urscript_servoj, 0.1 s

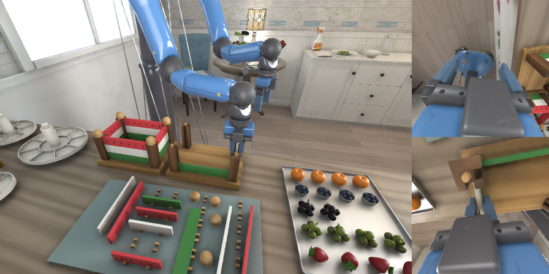R joints 9 20 75 0 -95 60, 551 -289 87, 0 1 -100, -93 -37 0, 20. L joints -27 26 80 0 -106 27, 531 -14 164, 0 0 -100, 0 -100 0, 94. Torso joints 804. Base. Camera 767 -806 539, -46 68 -57, 83 55 -1
servoj([0.1562, 0.3476, 1.3081, 0.0051, -1.6594, 1.0397]) # right
rq_move(201) # right
servoj([-0.4713, 0.4494, 1.3933, 0.0000, -1.8430, 0.4713]) # left
rq_move(0) # left
set_torso([0.804])
set_base([0.000, 0.000, 0.0000])

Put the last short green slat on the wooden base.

servoj([0.1561, 0.3475, 1.3232, 0.0050, -1.6746, 1.0398]) # right
